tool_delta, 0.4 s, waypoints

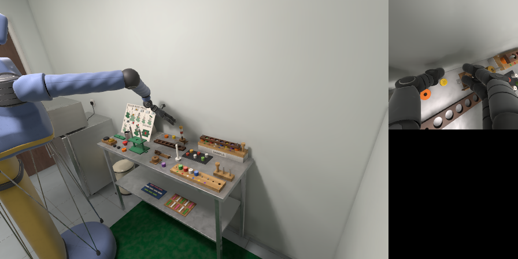R -249 687 1625, 65 74 15, 47 -25 -85, 39, tips 0 -31 176, 15 30 178, -15 31 178. Base. Camera 1702, -3 43 90, 100 8 0

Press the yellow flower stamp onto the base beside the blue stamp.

R440477572501501501499t500501500i500500500m500501500 B500500500
